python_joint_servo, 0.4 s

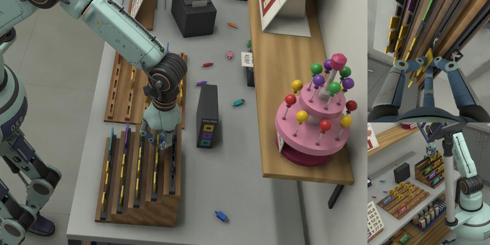R joints 7 29 80 1 63 -25, 549 -66 1015, -1 0 -100, 95 30 0, 0, tips 0 -10 145, 5 3 145, -5 3 145. Torso joints 274. Base. Camera 804 -989 2132, -14 67 -73, 94 32 11
arm.servo_j([0.120, 0.514, 1.405, 0.021, 1.091, -0.436])
arm.gripper.move(0.000)
arm.move_thumb(0.000, -0.010, 0.145)
arm.move_index(0.005, 0.003, 0.145)
arm.move_middle(-0.005, 0.003, 0.145)
torso.move(0.274)
base.move(0.000, 0.000, 0.000)

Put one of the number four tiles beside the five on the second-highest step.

arm.servo_j([0.123, 0.524, 1.414, 0.032, 1.074, -0.453])
arm.gripper.move(0.032)
arm.move_thumb(0.000, 0.015, 0.128)
arm.move_index(-0.025, -0.014, 0.117)
arm.move_middle(0.025, -0.015, 0.117)
